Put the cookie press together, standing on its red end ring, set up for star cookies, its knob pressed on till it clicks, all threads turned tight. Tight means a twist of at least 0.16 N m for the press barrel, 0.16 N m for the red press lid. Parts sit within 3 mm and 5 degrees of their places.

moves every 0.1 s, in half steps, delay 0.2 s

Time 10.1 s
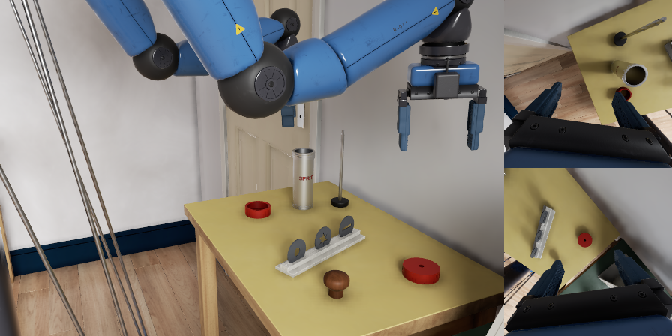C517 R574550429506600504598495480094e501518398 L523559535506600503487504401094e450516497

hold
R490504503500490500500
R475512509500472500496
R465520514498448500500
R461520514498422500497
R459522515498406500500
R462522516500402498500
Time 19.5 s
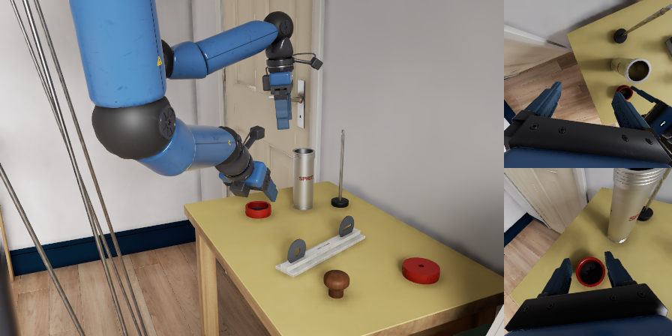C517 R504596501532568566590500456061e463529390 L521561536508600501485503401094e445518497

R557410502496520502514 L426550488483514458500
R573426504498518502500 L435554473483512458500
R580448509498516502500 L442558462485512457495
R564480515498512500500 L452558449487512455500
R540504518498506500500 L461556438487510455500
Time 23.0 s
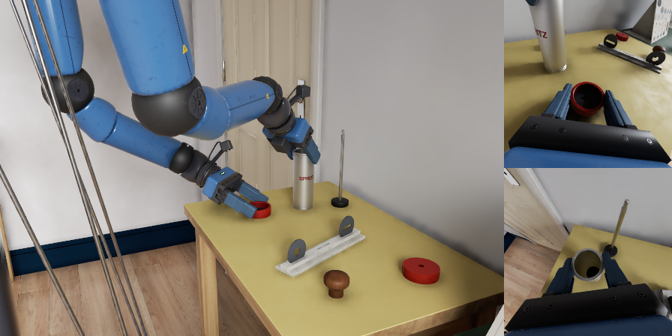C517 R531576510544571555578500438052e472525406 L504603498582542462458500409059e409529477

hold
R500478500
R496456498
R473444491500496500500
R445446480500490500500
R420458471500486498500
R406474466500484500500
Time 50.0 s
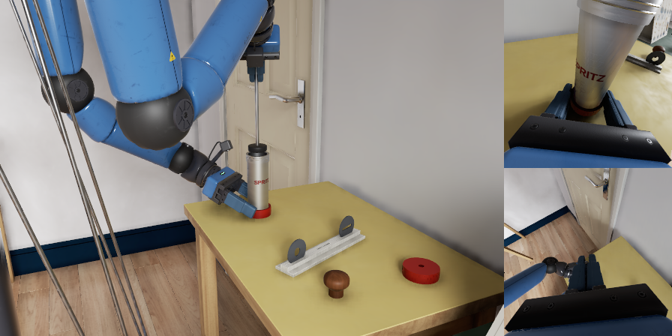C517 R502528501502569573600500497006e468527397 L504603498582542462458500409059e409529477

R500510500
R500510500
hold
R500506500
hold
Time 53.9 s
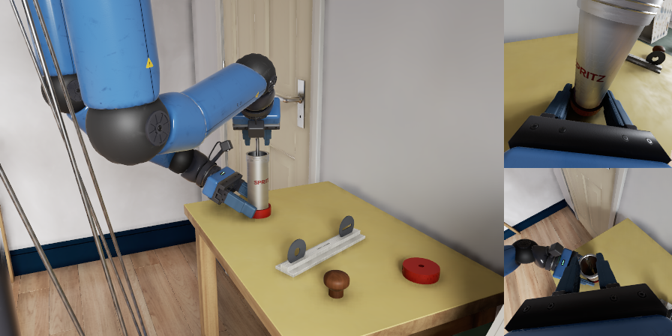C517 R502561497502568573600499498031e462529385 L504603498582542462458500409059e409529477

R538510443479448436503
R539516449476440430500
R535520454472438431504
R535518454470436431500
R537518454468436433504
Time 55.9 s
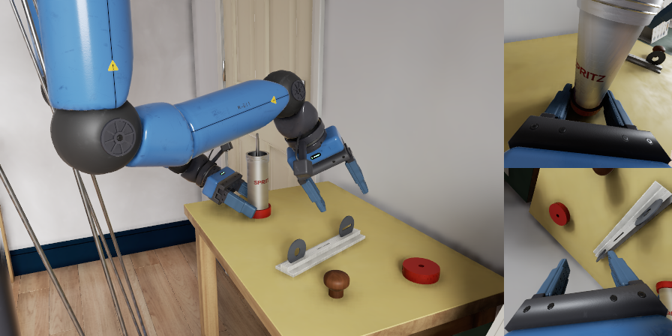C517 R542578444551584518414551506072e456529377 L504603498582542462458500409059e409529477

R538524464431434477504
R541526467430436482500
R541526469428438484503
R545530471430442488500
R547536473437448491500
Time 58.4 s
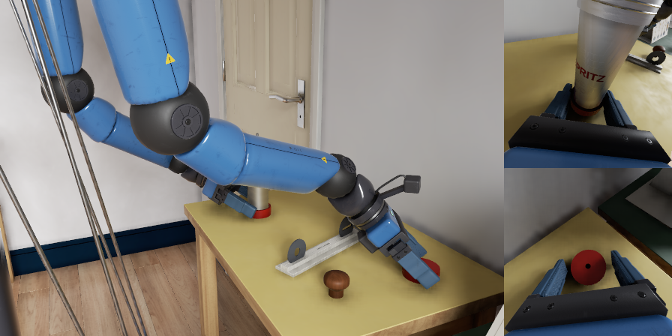C517 R575604427570571490487500401083e474528391 L504603498582542462458500409059e409529477

hold
hold
hold
hold
hold
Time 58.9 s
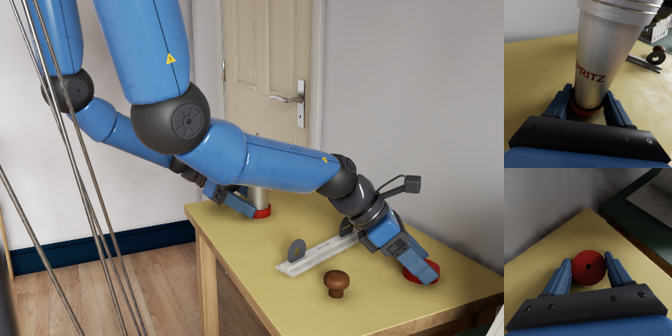C517 R575604427570571490487500401060e475527391 L504603498582542462458500409059e409529477

hold
R498476502500498500500
R493452507500496500500
R480432520500488500500
R466422538500480500500
R452424554500472500500
R443430563500466500500
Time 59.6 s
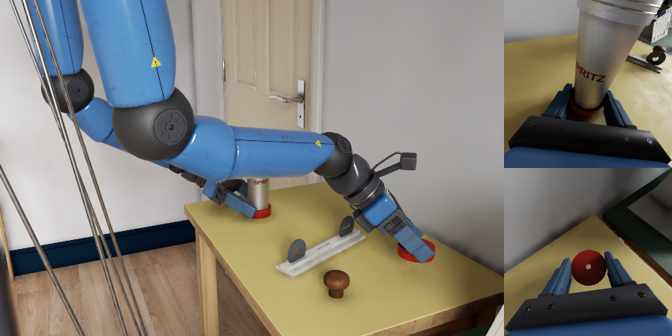C517 R572592430570571495493500400060e470528388 L504603498582542462458500409059e409529477

R437438569500462498500
R434444574502462500500
R432448574502464500500
R430452576500464500500
R428454578500462500500
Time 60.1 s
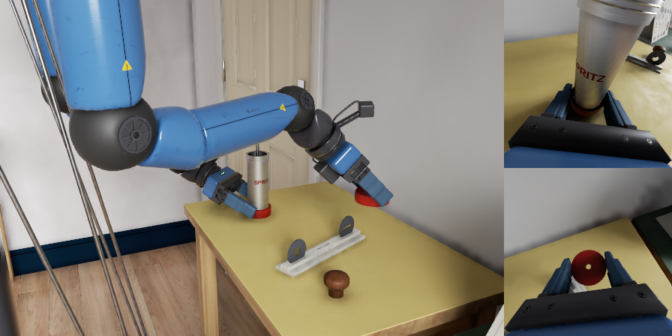C517 R555574448568571518526500403060e460529381 L504603498582542462458500409059e409529477

R426456579500462500500
R426458577500462500500
R424460579502462502500
R424462579502464502500
R422464579500464500500
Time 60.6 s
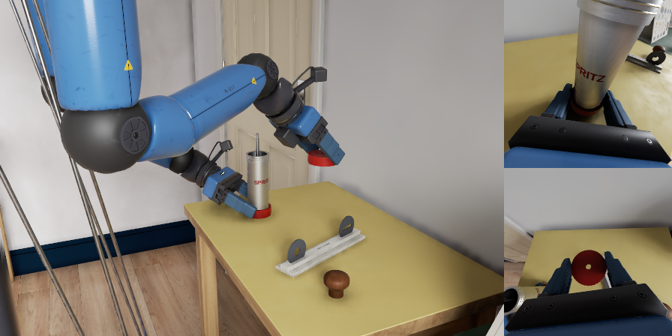C517 R537563467559571538555499416060e458529378 L504603498582542462458500409059e409529477

R420466579500462500500
R420468579500464500500
R424472577500468502500
R429482572500476502500
R451502550502486500500
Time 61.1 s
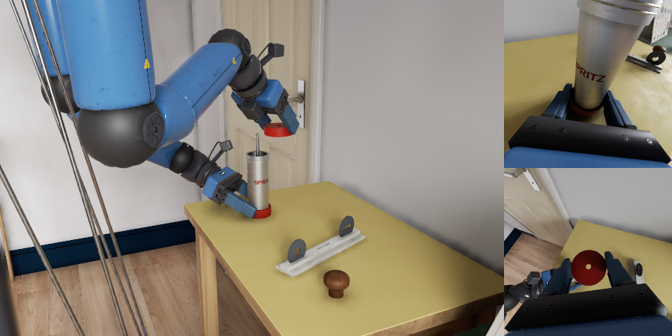C517 R515553489543571556580499440060e461529383 L504603498582542462458500409059e409529477

R473518527502494500500
R489514511
hold
hold
hold
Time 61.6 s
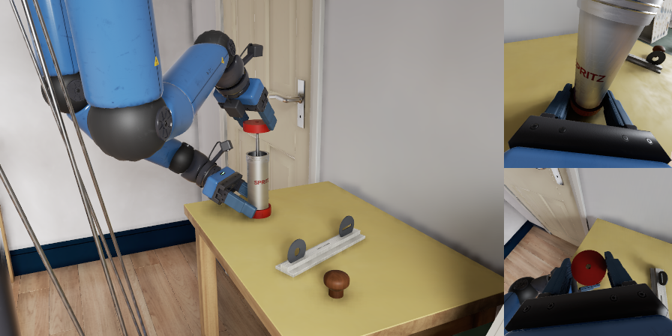C517 R504554501535570562587500450060e462529389 L504603498582542462458500409059e409529477

hold
R500506500
R500514500
R500520498
R500524498
R500534500
R500542500
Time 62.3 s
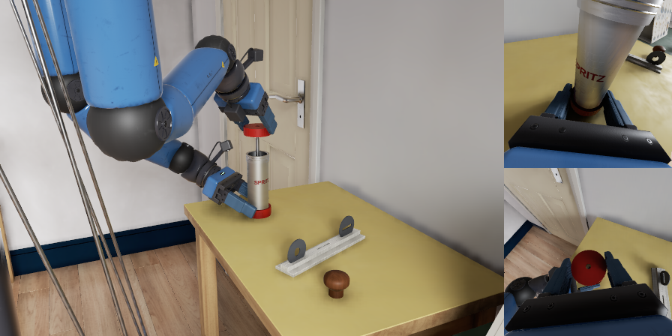C517 R504556501535570561587500450060e462529388 L504603498582542462458500409059e409529477

R500536500
R500526498
R500516498
R500512500
R500510500
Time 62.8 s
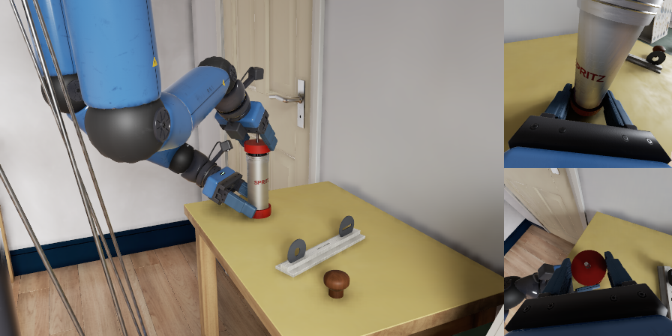C517 R504566501535570562587500450060e462529387 L504603498582542462458500409059e409529477

R500510500
hold
hold
hold
R500500500500498500518
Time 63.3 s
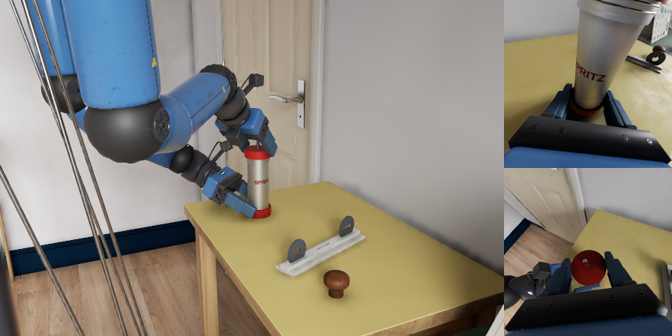C517 R504568501535570562587500450060e462529387 L504603498582542462458500409059e409529477

hold
hold
hold
hold
hold
hold
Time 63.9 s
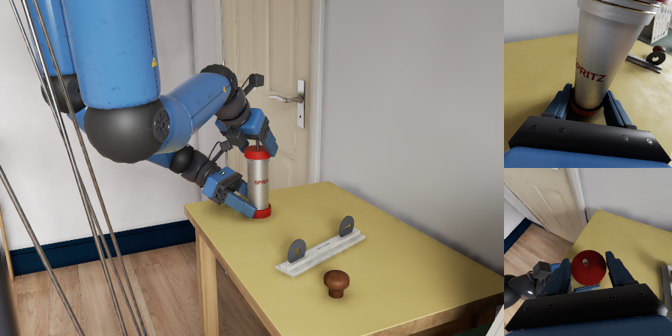C517 R504568501535570562587500451064e462529387 L504603498582542462458500409059e409529477

hold
R500502498492500503500
R500504498481500510500
R498506498470502517497
R498508498456502525500
R498508496447500530500
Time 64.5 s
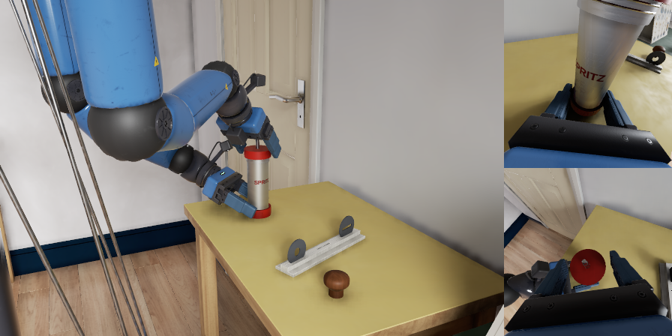C517 R504569500532576557587500451078e463529390 L504603498582542462458500409059e409529477

R495504494443498532500
R495502492447500530500
R497500492452500525500
R497500494466504520494
R498498496485514510500
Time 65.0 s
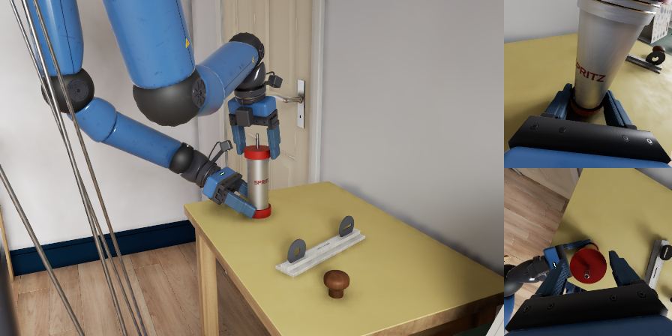C517 R503571499509598515587500450075e472522415 L504603498582542462458500409059e409529477

R498498498496516502485
hold
hold
hold
R500500500500522500500
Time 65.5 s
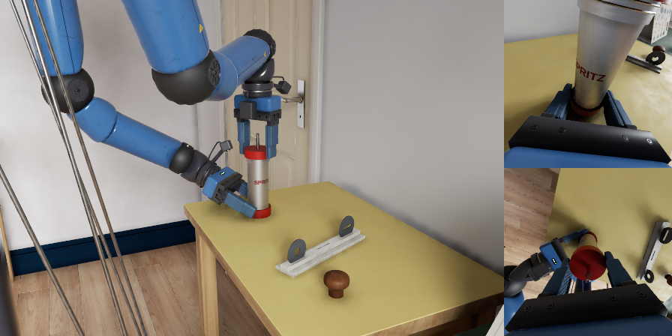C517 R503571498500600500582500443060e476517424 L504603498582542462458500409059e409529477

R500500500500558500500
R500500500500586500500
R500500500500600498500
R500500500500606498500
R500500500500608500500
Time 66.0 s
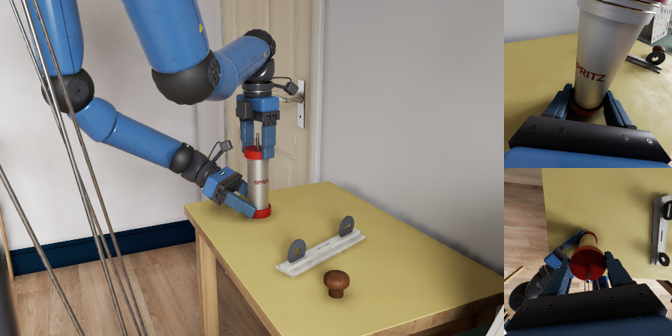C517 R503571498499600500555500416060e476517424 L504603498582542462458500409059e409529477

R500500500500608500500
R500500500500608500500
R500500500500606500500
R500500500500606500500
R500500500500608500500
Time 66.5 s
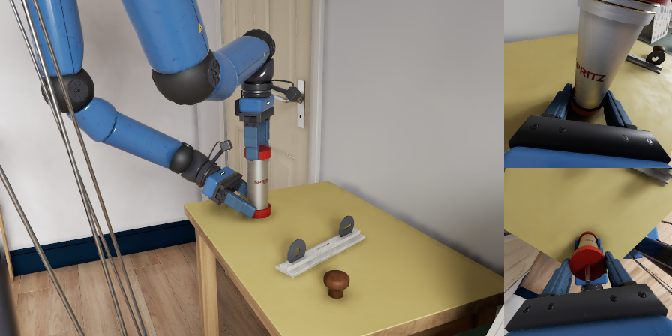C517 R503571498500600500467500406060e475517424 L504603498582542462458500409059e409529477

R500500500500608500500
R500500500500608500500
R500500500500608498500
R500500500500608498500
R502500500500608500500
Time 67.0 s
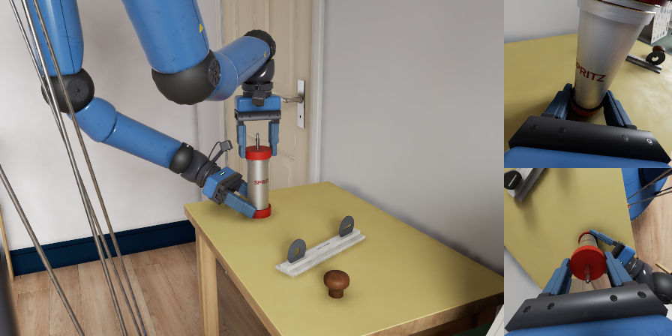C517 R502571498499600500402499480060e476517424 L504603498582542462458500409059e409529477

R502500500500608500500
R500500500500608498500
R500500500500608498500
R500500500500608498500
R500500500500600500500
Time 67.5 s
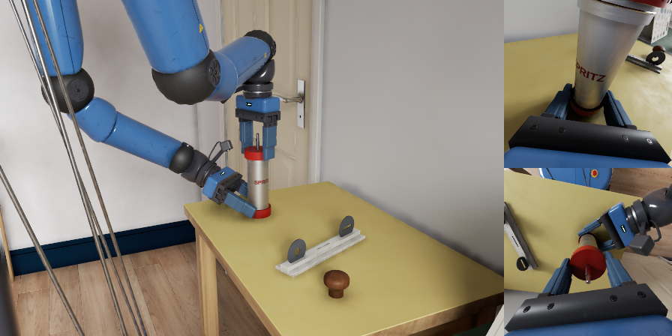C517 R502571498499600500440500580060e476517424 L504603498582542462458500409059e409529477

R500500498500588500500
R500500500500562500510
R500500500500528500508
hold
hold
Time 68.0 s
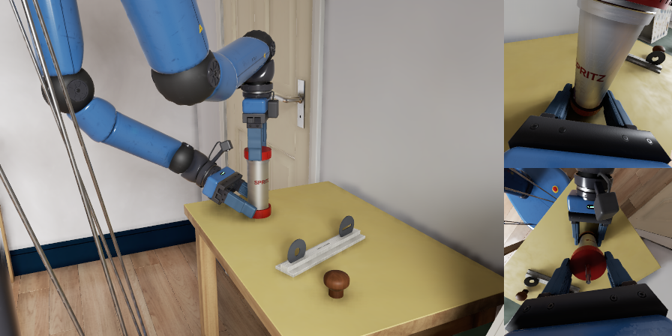C517 R503571498500600500521500598060e475517423 L504603498582542462458500409059e409529477

hold
hold
R500500500500480500500
R500500500500442500500
R500498500500414500500
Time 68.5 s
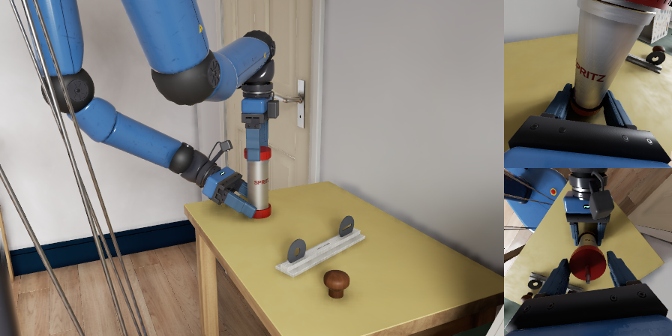C517 R503572498500600500524500597068e475517423 L504603498582542462458500409059e409529477

R500498500500400500500
R500500500500394500500
R500500498500392500500
R500498500500392500500
R500500500500394500500
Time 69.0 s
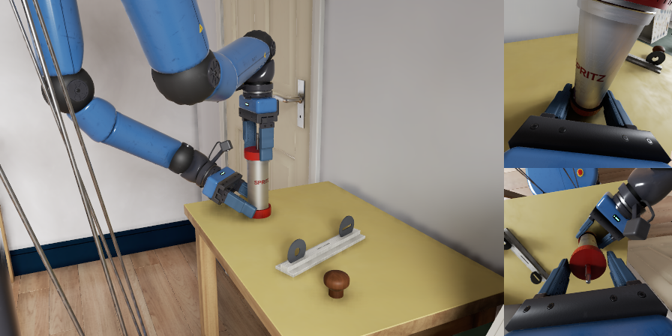C517 R503572498500600500448500585068e475517423 L504603498582542462458500409059e409529477

R500500500500394500500
R500500498500392500500
R500498500500392500500
R500500500500392500500
R500500500500392500500
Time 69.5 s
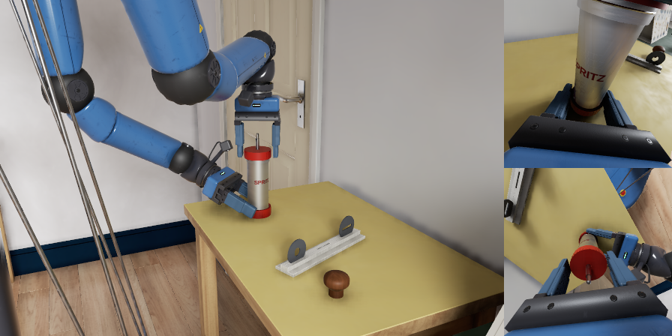C517 R503572498500600500400500499068e475517423 L504603498582542462458500409059e409529477

R500500500500392500500
R498498500500394500500
R498498500500394500500
R500500500502392500500
R500500500502392500500
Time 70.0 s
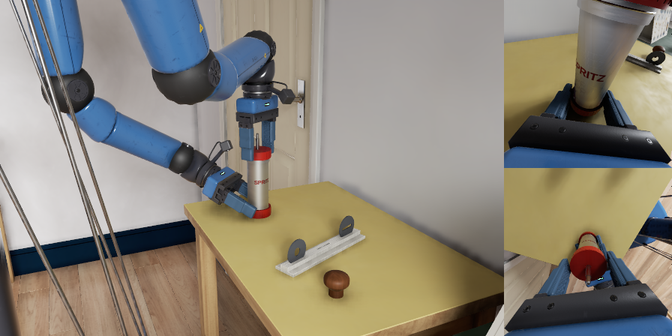C517 R503572498500600500441499420068e476517424 L504603498582542462458500409059e409529477

R500500498500392500500
R500500498500392500500
R500500500500400500500
R500500500500412500500
R500498500500438500486
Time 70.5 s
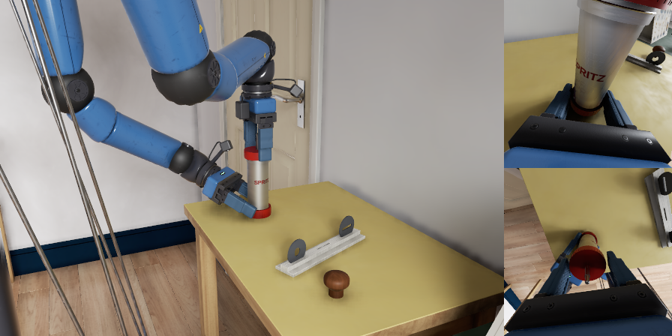C517 R503572498500600500548500412068e475517423 L504603498582542462458500409059e409529477

R500498500500472500500
hold
hold
hold
hold
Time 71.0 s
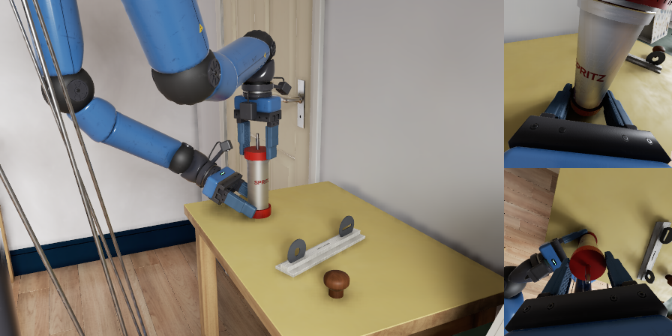C517 R503571498500600500582500443060e476517424 L504603498582542462458500409059e409529477

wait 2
R500500500500540500500
R500500500500578500500
R500500500500596500500
R500500500500604500500
R500500500500608500500
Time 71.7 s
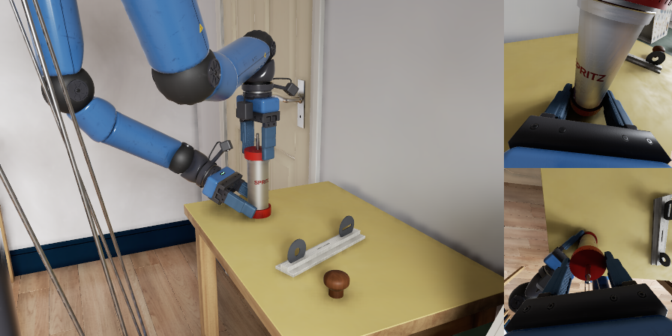C517 R503571498500600500555500416060e476517424 L504603498582542462458500409059e409529477

R500500500500608498500
R500500500500608498500
R500500500500608500500
R500500500500606500500
R500500500500606500500
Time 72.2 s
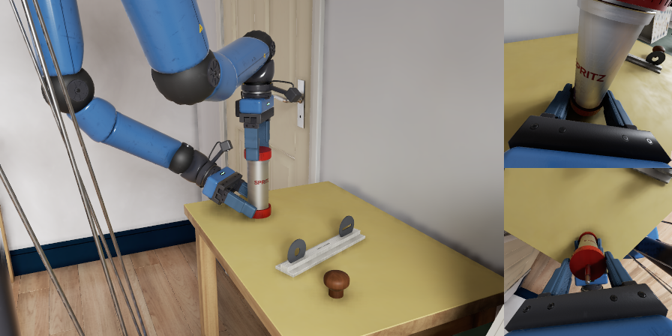C517 R503572498500600500466500406060e475517424 L504603498582542462458500409059e409529477

R500500500500608500500
R500500500500608500500
R500500500500608498500
R500500500500608498500
R500500500502608498500
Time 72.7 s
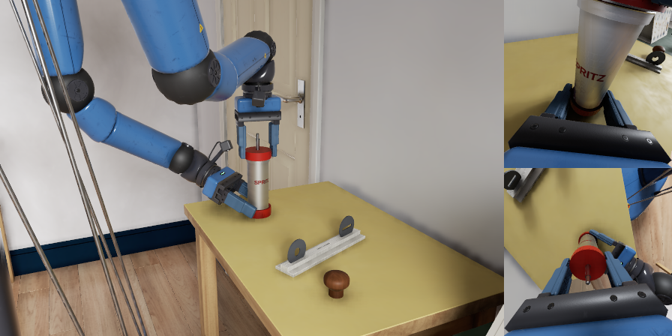C517 R503572498499600499402499480060e476517424 L504603498582542462458500409059e409529477

R502500500502608498500
R502500500500608500500
R502500500500608500500
R500500500500606500500
R500500500500606500500
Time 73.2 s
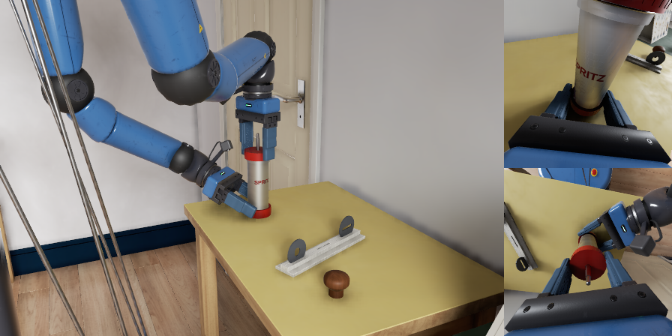C517 R503572498500600500433500574060e475517423 L504603498582542462458500409059e409529477

R500500500500596500500
R500500500500578500510
R500500500500544500508
R500500500500514500500
hold
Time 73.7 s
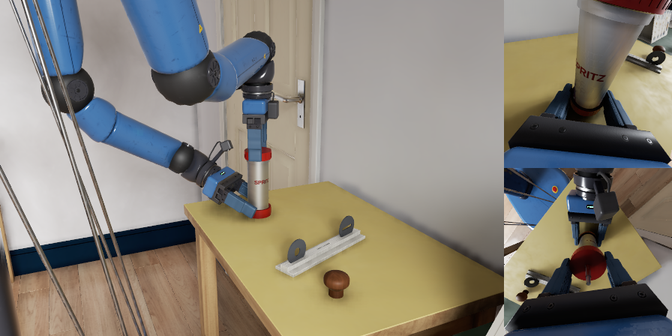C517 R503572498500600500522500598060e475517423 L504603498582542462458500409059e409529477

R500500500500494500500
R500500500500462500500
R500498500500426500500
R500498500500404500500
R500500500500396500500
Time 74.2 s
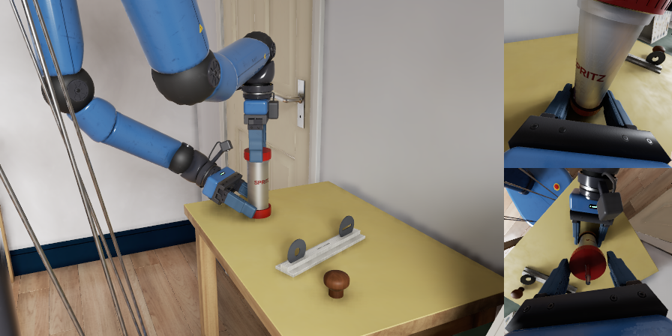C517 R503572498500600500504500600068e475517423 L504603498582542462458500409059e409529477

R500500498500394500500
R500500498500392500500
R498500500500392500500
R498500500500392500500
R500498500500392500500
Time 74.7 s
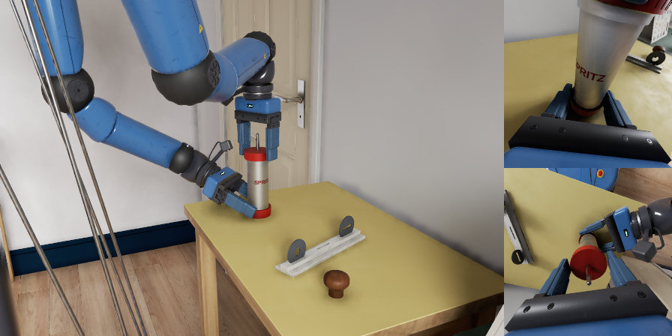C517 R503572498500600500418500557068e475517423 L504603498582542462458500409059e409529477

R500498500500392500500
R500500500500394500500
R500500500500394500500
R500500500500392500500
R500500500500392500500
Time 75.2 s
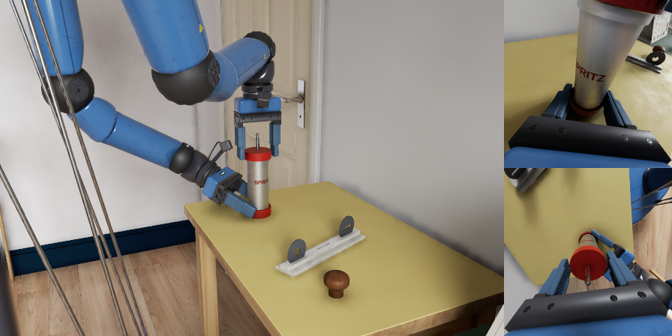C517 R503572498500600500408500460068e475517423 L504603498582542462458500409059e409529477

R500498500500392500500
R500498500500392500500
R500500500500392500500
R500500498500394500500
R500500500502392500500
